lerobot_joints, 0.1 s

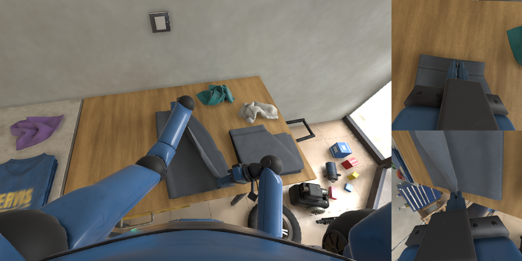R joints 11 -16 117 46 -109 -7, 315 -106 859, -6 71 -70, 13 -69 -71, 4. L joints -19 33 59 -28 -65 31, 718 101 858, 55 27 -79, 17 -96 -21, 7. Torso joints 687. Base. Head 0 57. Camera 100 0 1599, 54 0 -84, 0 -100 0
{"right_j1.pos": 11.0, "right_j2.pos": -16.2, "right_j3.pos": 117.1, "right_j4.pos": 46.2, "right_j5.pos": -108.9, "right_j6.pos": -7.3, "right_grip.pos": 4, "left_j1.pos": -18.7, "left_j2.pos": 32.5, "left_j3.pos": 58.7, "left_j4.pos": -28.2, "left_j5.pos": -65.4, "left_j6.pos": 31.1, "left_grip.pos": 7, "t1.pos": 687.1, "forward.pos": 0.0, "left.pos": 0.0, "turn_left.pos": 0.0, "pan.pos": 0.0, "tilt.pos": 57.2}

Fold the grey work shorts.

{"right_j1.pos": 11.3, "right_j2.pos": -15.8, "right_j3.pos": 116.5, "right_j4.pos": 45.4, "right_j5.pos": -109.4, "right_j6.pos": -7.8, "right_grip.pos": 0, "left_j1.pos": -19.4, "left_j2.pos": 33.6, "left_j3.pos": 56.0, "left_j4.pos": -30.0, "left_j5.pos": -64.7, "left_j6.pos": 32.4, "left_grip.pos": 7, "t1.pos": 687.1, "forward.pos": 0.0, "left.pos": 0.0, "turn_left.pos": 0.0, "pan.pos": -0.1, "tilt.pos": 57.2}
